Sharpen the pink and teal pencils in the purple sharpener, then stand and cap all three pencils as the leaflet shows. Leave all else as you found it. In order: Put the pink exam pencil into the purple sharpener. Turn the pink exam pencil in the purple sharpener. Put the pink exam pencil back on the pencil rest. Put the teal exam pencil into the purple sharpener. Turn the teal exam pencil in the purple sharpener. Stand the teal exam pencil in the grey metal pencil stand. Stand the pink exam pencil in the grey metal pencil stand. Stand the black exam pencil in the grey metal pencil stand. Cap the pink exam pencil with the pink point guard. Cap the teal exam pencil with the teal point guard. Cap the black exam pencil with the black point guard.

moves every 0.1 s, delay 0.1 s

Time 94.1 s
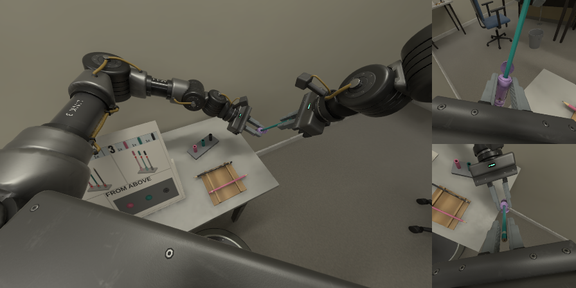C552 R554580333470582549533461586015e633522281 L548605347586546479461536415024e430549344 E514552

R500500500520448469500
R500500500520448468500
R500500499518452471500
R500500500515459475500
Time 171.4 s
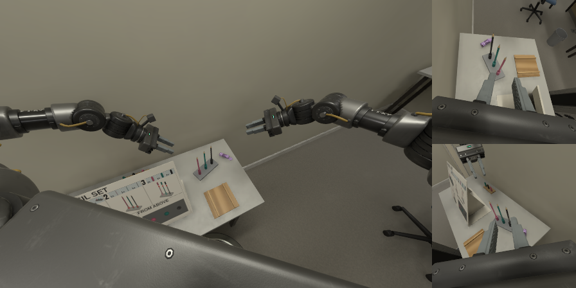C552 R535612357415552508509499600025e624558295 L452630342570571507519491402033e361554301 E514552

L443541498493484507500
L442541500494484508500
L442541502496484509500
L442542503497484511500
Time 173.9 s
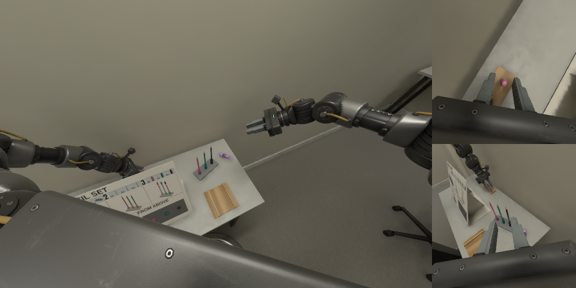C552 R535612357415552508509499600025e624557295 L401684344530590530570500428033e360567296 E514552

hold
hold
hold
L500500500500500500468
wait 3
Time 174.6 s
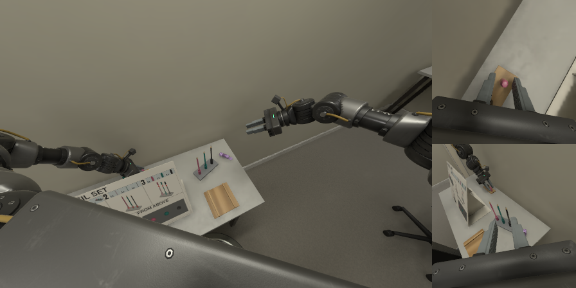C552 R535612357415552508509499600025e624557295 L401685344530590530570500428033e360568296 E514552

hold
hold
hold
hold
hold
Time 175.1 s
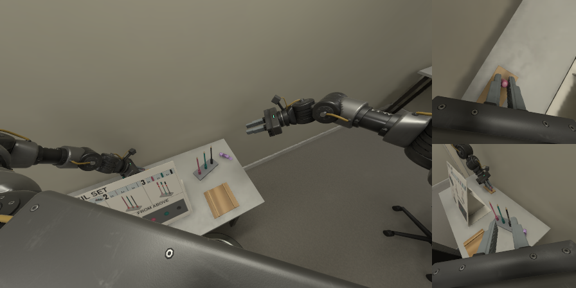C552 R535612357415552508509499600025e624557295 L401685344530590530570500428013e360568296 E514552

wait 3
L500496500
L500492500
L501485500500501501500
L503478499500503501500
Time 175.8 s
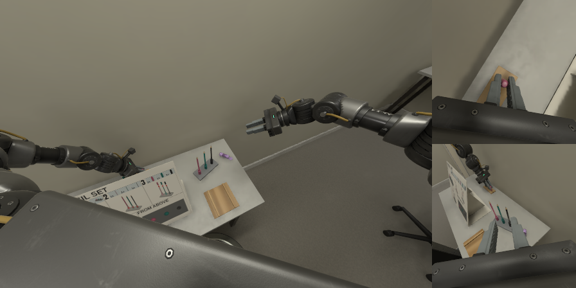C552 R535612357415552508509499600025e624557295 L401683344530590530570500429012e360567296 E514552

L509471499499507502500
L516466499498512503500
L528462500498519504500
L539460499498524505500
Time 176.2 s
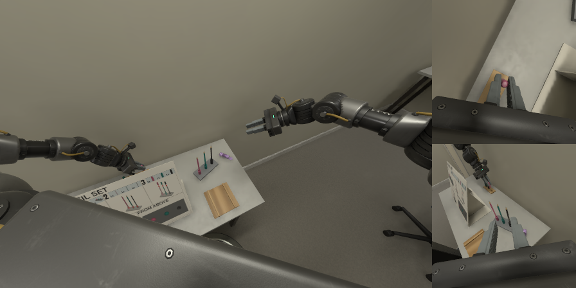C552 R535612357415552508509499600025e624557295 L407669344531592524558502418012e357561293 E514552

L549461499498528505500
L555461499497530505500
L557463499497530504500e527488542
L559465500497530503500e532485545
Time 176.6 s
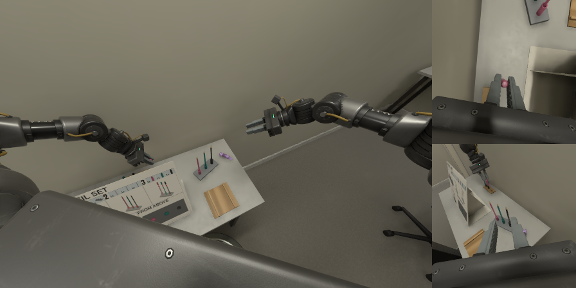C552 R535612357415552508509499600025e624557295 L424656344532594512527503404012e361558300 E514552

L560468499497531501500e538485547
L561469499497531500500
L561471499497532499500
L561474498498532498500
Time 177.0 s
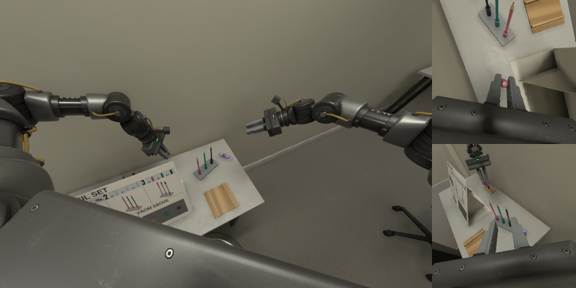C552 R535612357415552508509499600025e624558295 L448643344531595495485499401012e375553317 E514552

L560478498497532496500
L558484499497532495500
L549493499497529494500e549495527
L537502499498523494500e540499518
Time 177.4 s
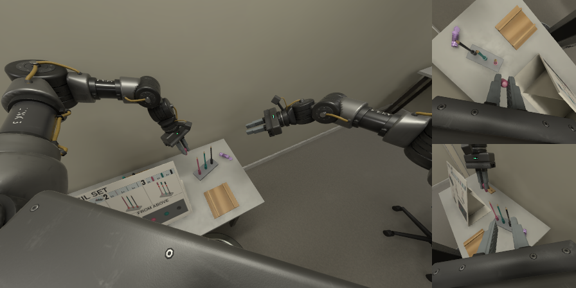C552 R535612357415552508509499600025e624558295 L471635344530593477444498417012e395549333 E514552

L522507499499516496500
L510508499500509497500
L503505499
L500502499500501499500
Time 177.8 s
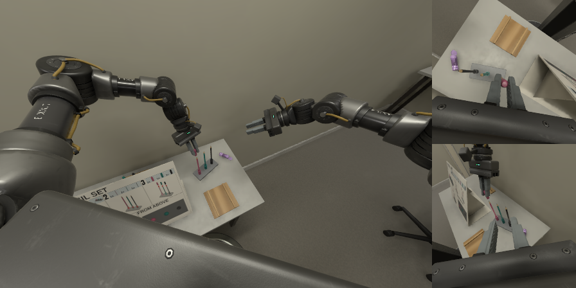C552 R535612357415552508509499600025e624557295 L479638343530591470429500430012e407549338 E514552

hold
hold
hold
L501501500
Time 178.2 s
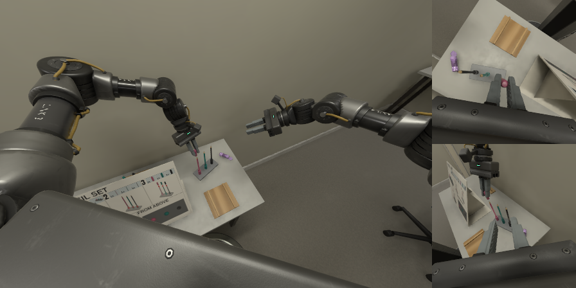C552 R535612357415552508509499600025e624557295 L479638343530591470428501430012e407549338 E514552

L502503500
L503505500499500501500
L502505500
L501506500
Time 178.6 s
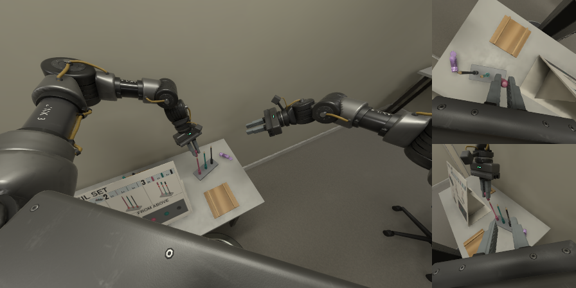C552 R535612357415552508509499600025e624557295 L480639343529591469428500430012e409550339 E514552

L500506500
L500506499
L500506499
L500506499
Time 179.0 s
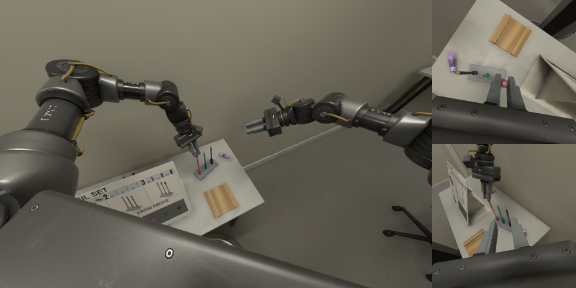C552 R535612357415552508509499600025e624557295 L480642343529591469428499430012e409551339 E514552

L500506500
L500506500
L500506500
L500506500
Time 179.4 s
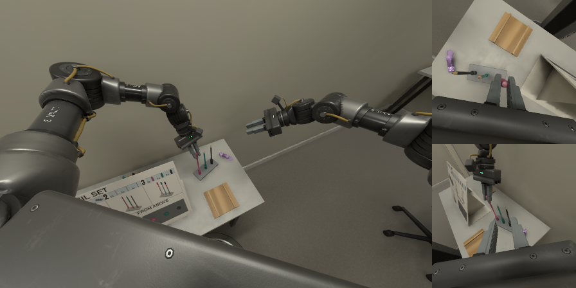C552 R535612357415552508509499600025e624557295 L480644343529591469428499430012e410553339 E514552

L500506500
L500506500
L500506500
L500506499
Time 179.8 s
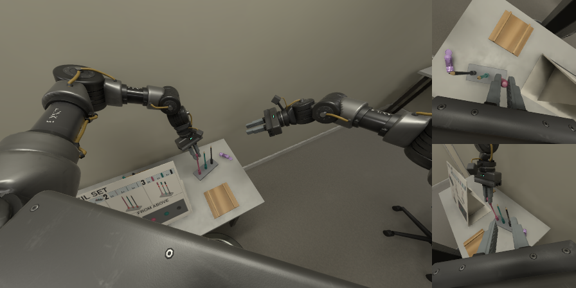C552 R535612357415552508509499600025e624557295 L480647343529591469428499430012e410554339 E514552

L500506499
L500506499
L500506500
L500505500
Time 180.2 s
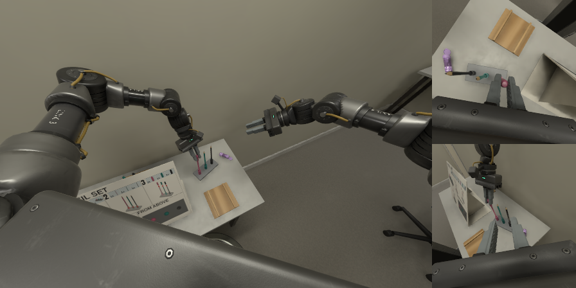C552 R535612357415552508509499600025e624557295 L480649343529591469428499430012e411556340 E514552

L500504500
L500503500
L500503500
hold
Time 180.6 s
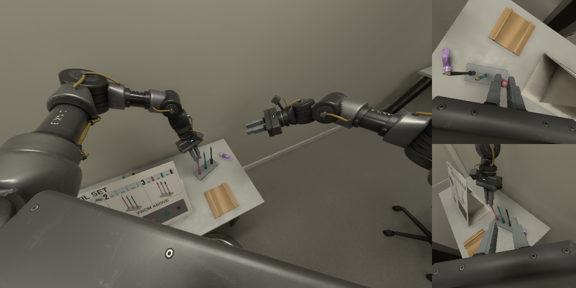C552 R535612357415552508509499600025e624557295 L480651343529591469428499430012e411557340 E514552

L500500500
hold
hold
hold
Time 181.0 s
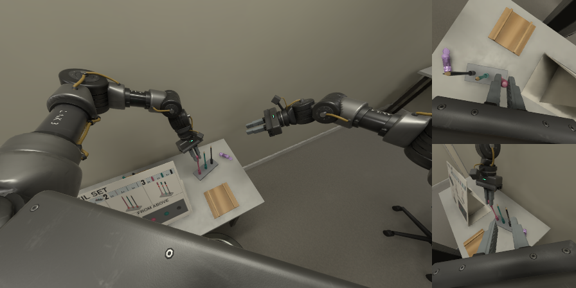C552 R535612357415552508509499600025e624557295 L480650343529591469428499430012e411557340 E514552

hold
hold
L500500500500500500520
hold
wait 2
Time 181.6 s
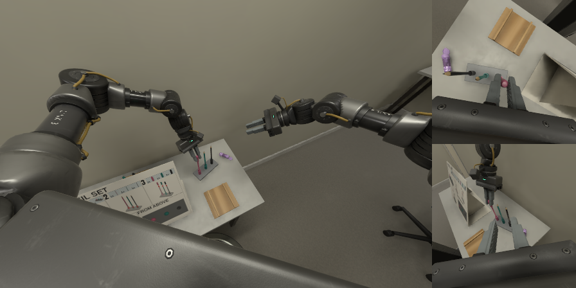C552 R535612357415552508509499600025e624557295 L480650343529591469428499430021e411557340 E514552

hold
hold
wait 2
L499495500
L498490500500499500500
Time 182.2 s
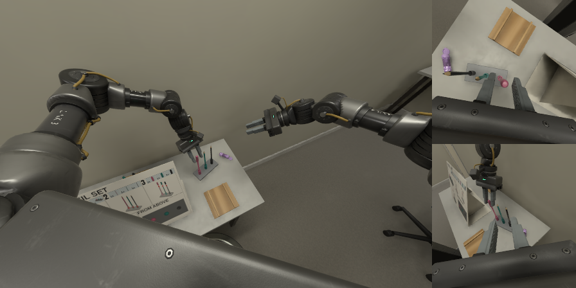C552 R535612357415552508509499600025e624557295 L480650343529591469428499430032e411557340 E514552

L496481501501496501500
L491475501501492502500
L481473501502482504500
L469476499502473506500
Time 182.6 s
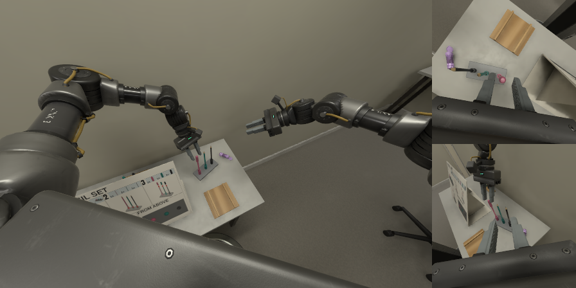C552 R535612357415552508509499600025e624557295 L478644343530591472432499427032e407553338 E514552

L456483497503465506500
L446490497503461505500
L439497496503458503500
L436501495503458501500
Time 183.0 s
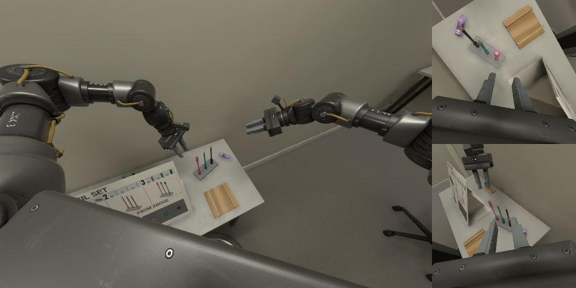C552 R535612357415552508509499600025e624557295 L463637343531594489470498405032e388550328 E514552

L434507494503460500500e441504442
L431510494502462498500e447506436
L432514494502465496500e453507433
L431517493502467495500
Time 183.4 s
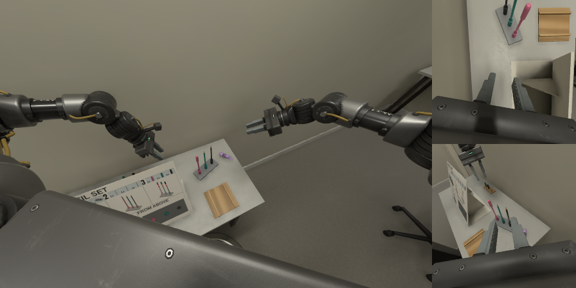C552 R535612357415552508509499600025e624557295 L437638341532594510526502403032e364552306 E514552

L432521493502472495500
L433524493502476496500
L435528493502483496500
L437531492501488497500
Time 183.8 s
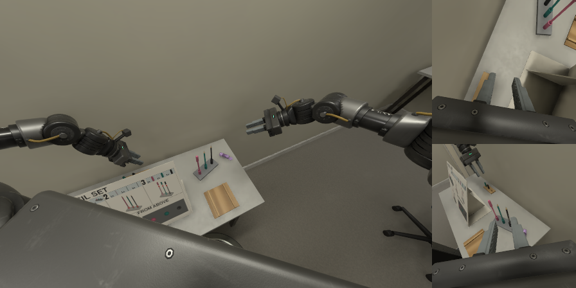C552 R535612357415552508509499600025e624557295 L410647338531592525562501421032e351554280 E514552

L441534493
L448536493501498500500
L458535494
L468531495
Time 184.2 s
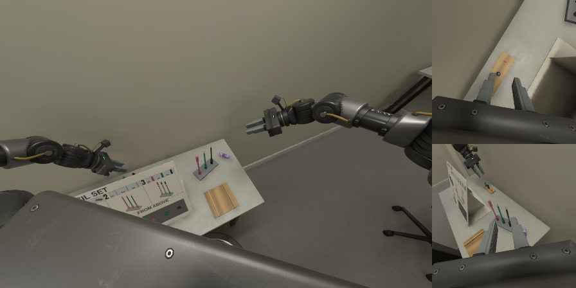C552 R535612357415552508509499600025e624557295 L386660335531591529570500428032e349554271 E514552

L482522498
L491514499
L497506499
L500502499
